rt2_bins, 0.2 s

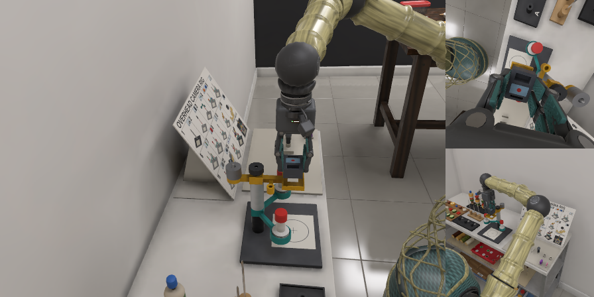R 683 264 1026, 1 0 -100, 100 -1 1, 43. Camera 706 971 1529, 16 -82 -55, -99 -14 -8

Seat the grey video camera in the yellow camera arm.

0 127 127 119 129 129 128 178
